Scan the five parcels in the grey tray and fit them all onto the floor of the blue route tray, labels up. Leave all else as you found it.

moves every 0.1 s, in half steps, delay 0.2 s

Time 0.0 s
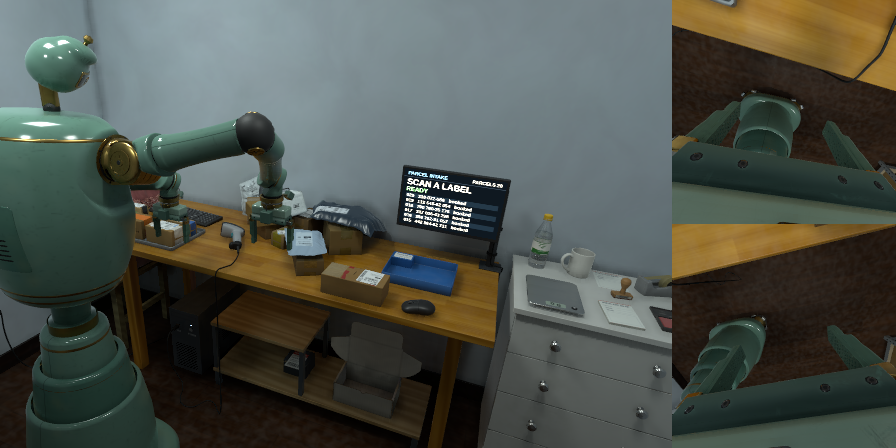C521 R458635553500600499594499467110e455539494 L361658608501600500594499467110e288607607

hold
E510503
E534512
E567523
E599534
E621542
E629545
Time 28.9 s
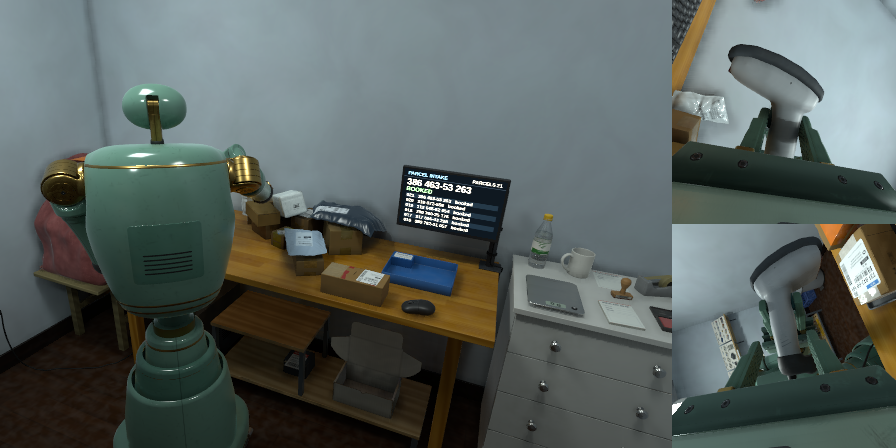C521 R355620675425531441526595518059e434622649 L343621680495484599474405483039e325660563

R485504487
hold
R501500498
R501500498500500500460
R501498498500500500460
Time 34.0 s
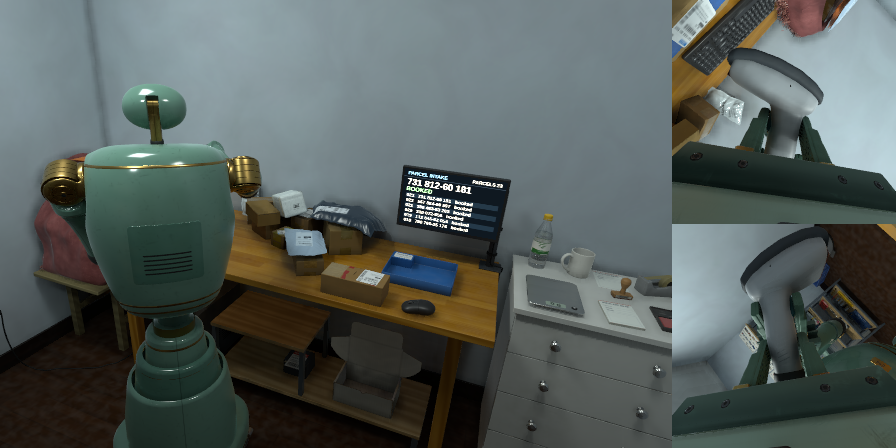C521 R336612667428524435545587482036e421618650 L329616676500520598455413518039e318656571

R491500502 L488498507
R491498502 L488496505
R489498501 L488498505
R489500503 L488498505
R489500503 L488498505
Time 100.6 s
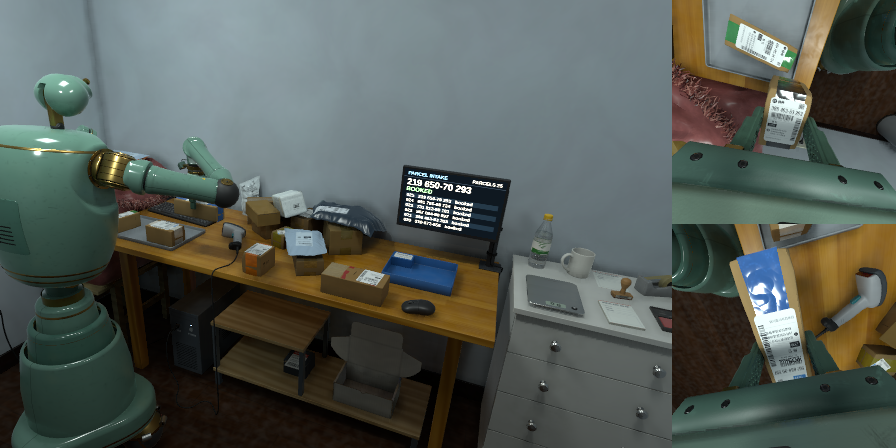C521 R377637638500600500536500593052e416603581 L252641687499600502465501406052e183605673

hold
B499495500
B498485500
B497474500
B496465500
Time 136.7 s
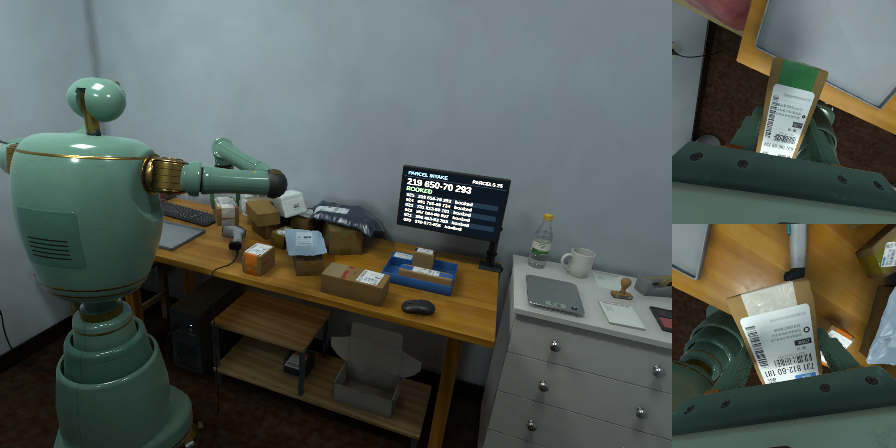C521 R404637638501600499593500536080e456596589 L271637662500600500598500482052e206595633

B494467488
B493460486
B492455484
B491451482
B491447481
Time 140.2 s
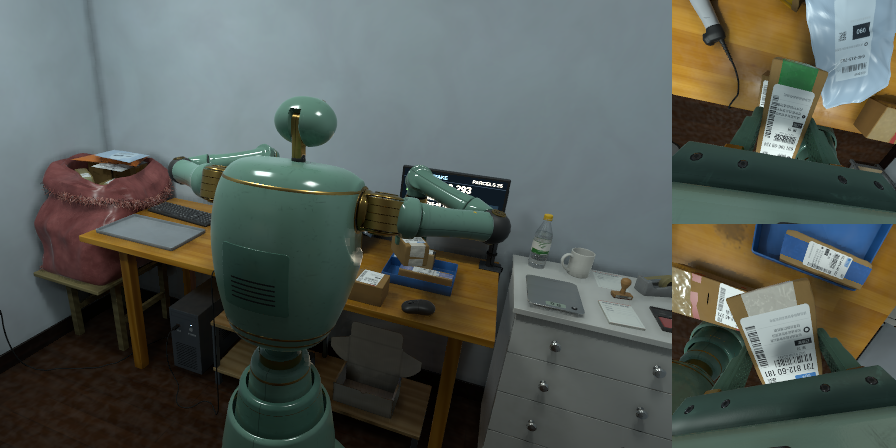C521 R577637575500600499598500517080e618596518 L451637624500600500593500464052e381594609

B514438500
B513442500
B512447499
B511452499
B510458500
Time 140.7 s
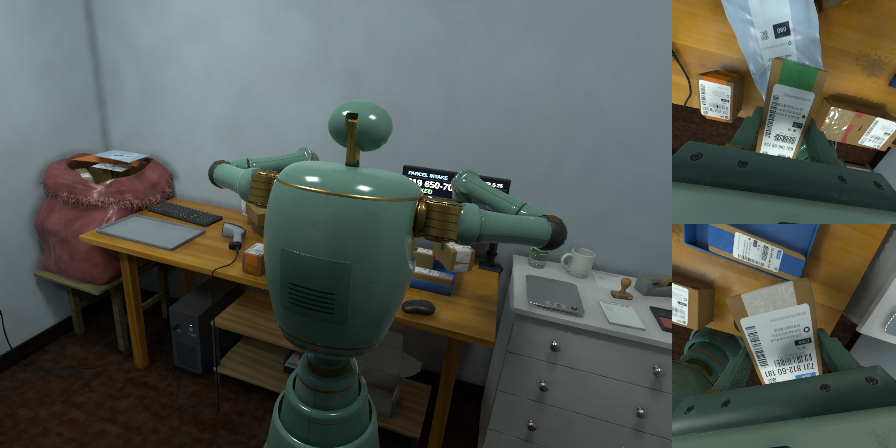C521 R607637571500600499599500517080e645596513 L481637620500600500593500464052e408594605

B508465500
B506472500
B505479500
B503487500
hold
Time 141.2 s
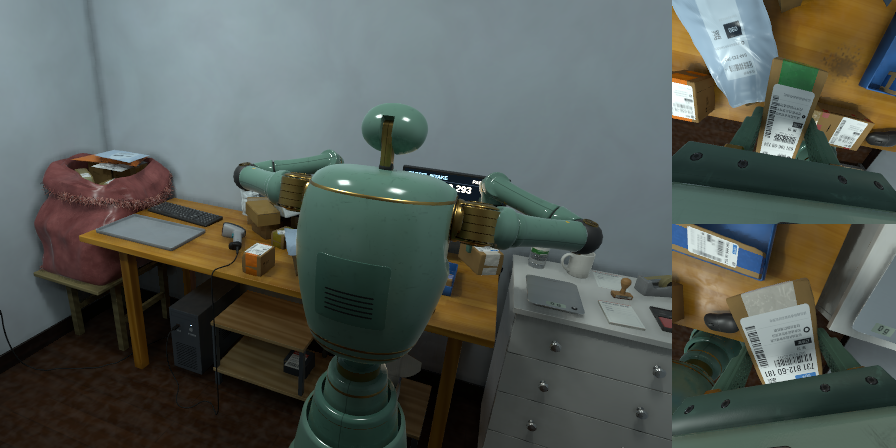C521 R628637567500600499599500517080e669596510 L502637617500600500593500464052e432594602

hold
hold
hold
hold
L516500501
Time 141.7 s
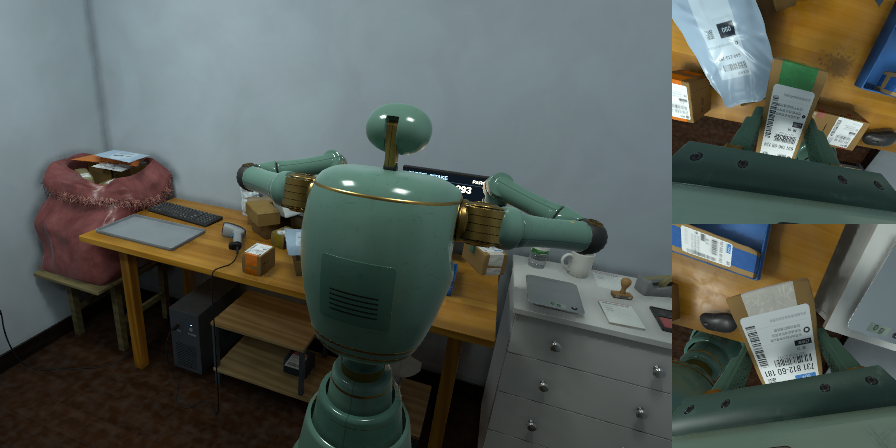C521 R629637567500600499599500517080e670596510 L503637617500600500593500464052e433594601

L535504502502500499500
L565508504505500497500
L591512507507500496500
L605516506508500498500
L609518506507500496500
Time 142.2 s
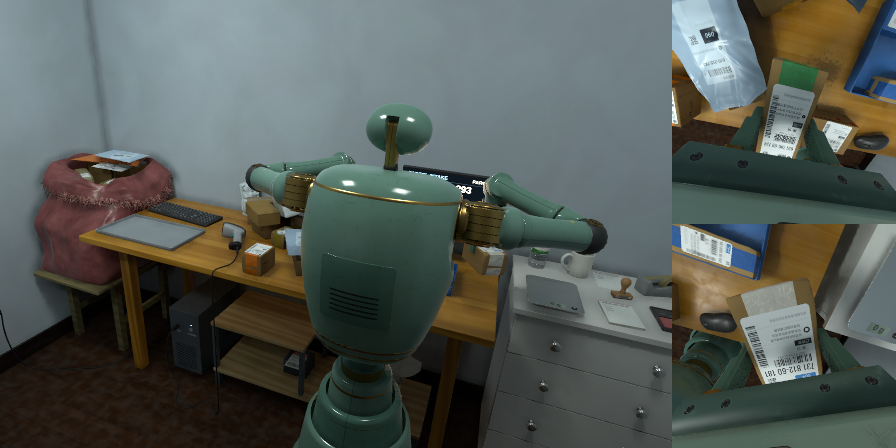C521 R629637567500600499599500517080e670596510 L513639618501600502593500464052e440596606

L609520506509500495500e601528529
L607520507509500495500
L607524507507502496500
L607526505507502496500
L602530506507500496500e595532496
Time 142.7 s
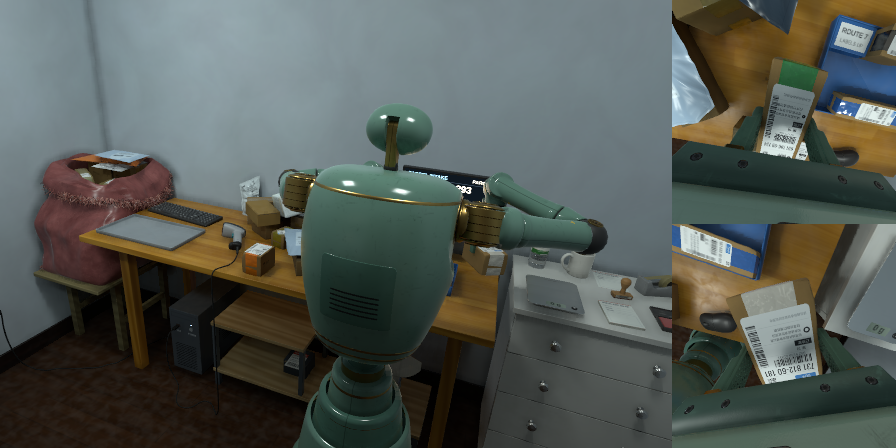C521 R629637567500600499599500517080e670596510 L542644620502600508593501464052e466601615

L595530505
L572526503504500495500
L547518503
L521508501
L504502500
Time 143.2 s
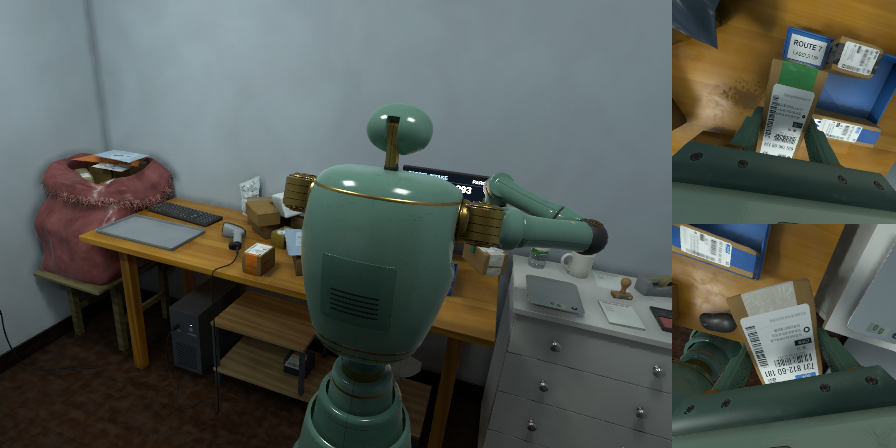C521 R629637567500600499599500517080e670596510 L566652622505599512593500464052e492608614

hold
hold
L499504498
L497512499502500499500
L497526499
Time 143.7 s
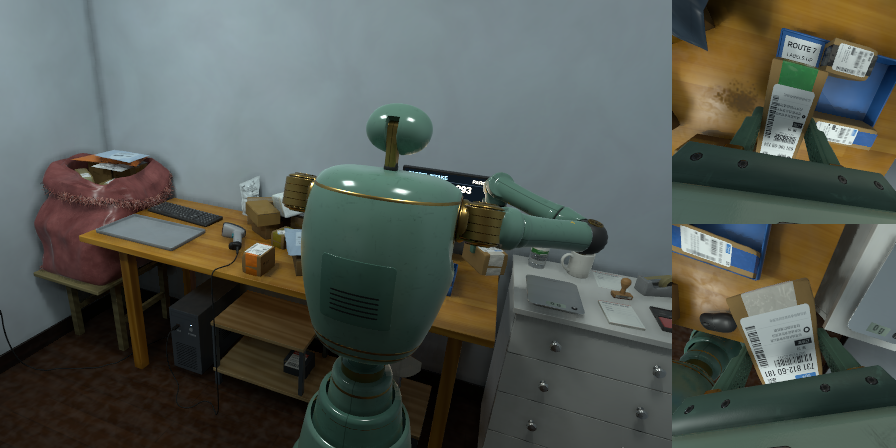C521 R629637567500600499599500517080e670596510 L567653622505599513593500463052e492609614

L497538499
L499544498
L501542497
L501530497
L503518496
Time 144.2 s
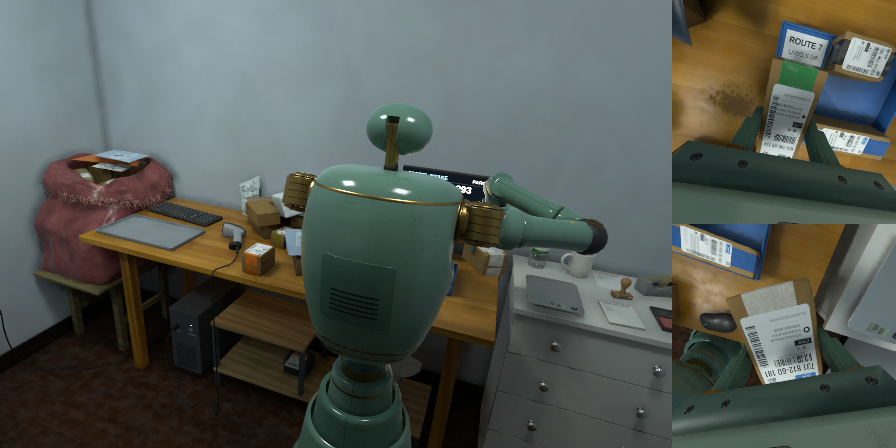C521 R629637567500600499599500517080e670596510 L567662622506599513593500464052e491614612

L504512498
L501516497
L496518493
L494520488
L495526494496500502500e502520490
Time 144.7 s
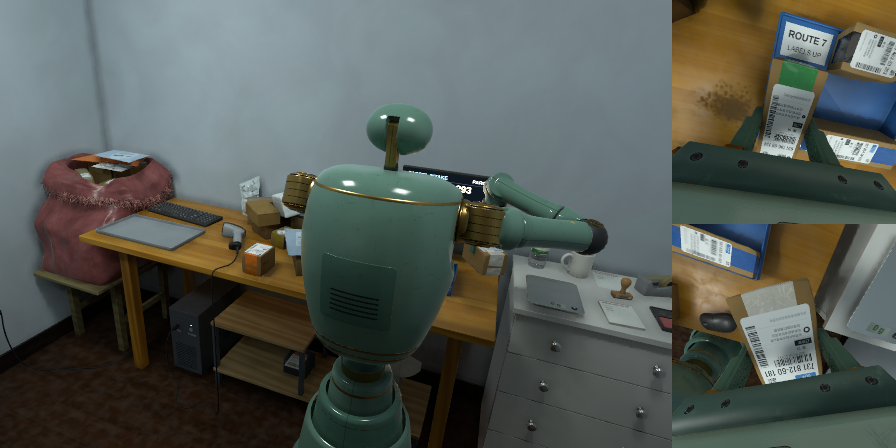C521 R629637567500600499599500517080e670596510 L567669621506599513593500463052e492619610

L496530502491500505500
L498528505486500507500
L498522505485500506500
L500518504488500504500
L499516503493500504500
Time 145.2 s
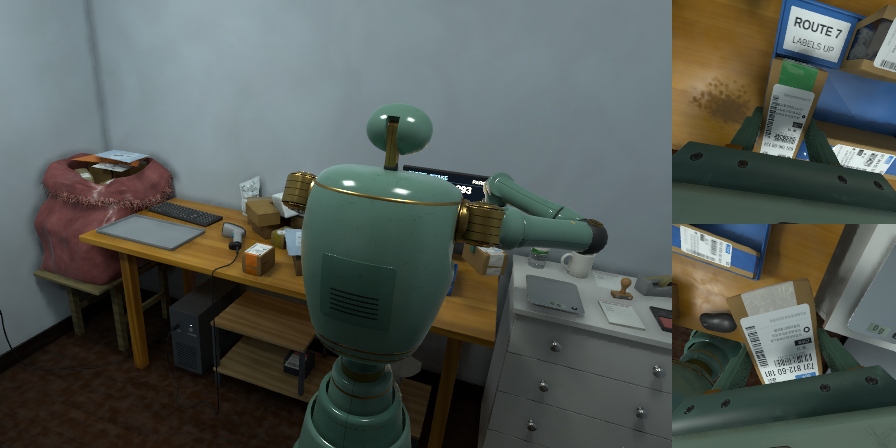C521 R629637567500600499599500517080e670596510 L567675622502600506593500464052e493622608

L500510500496500502500
L500502500
hold
hold
L500502500500500500515
hold
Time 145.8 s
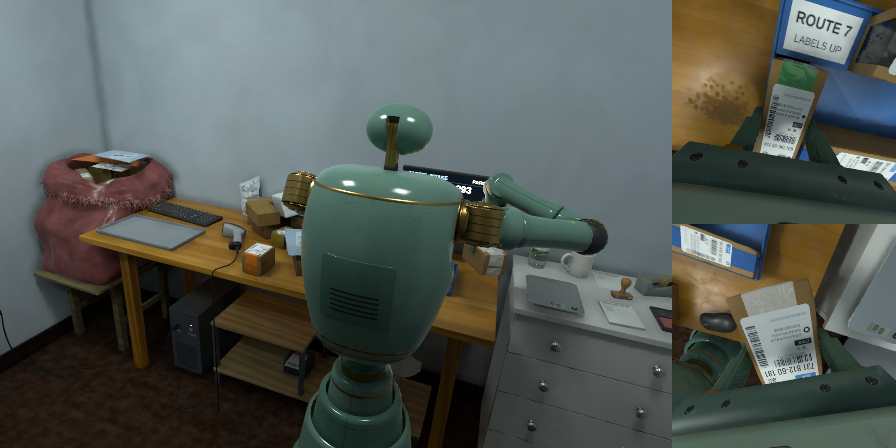C521 R629637567500600499599500517080e670596510 L567678622500600501593500464052e496622608

hold
hold
L497498499
hold
hold
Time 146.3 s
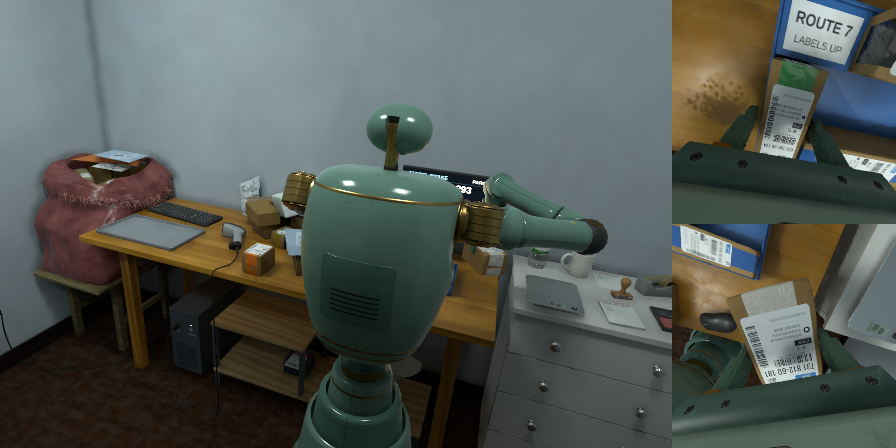C521 R629637567500600499599500517080e670596510 L567678622500600500593500464067e496623607

L500498500
hold
L500490500
L500476500
L499450498
L501422497
L487410498
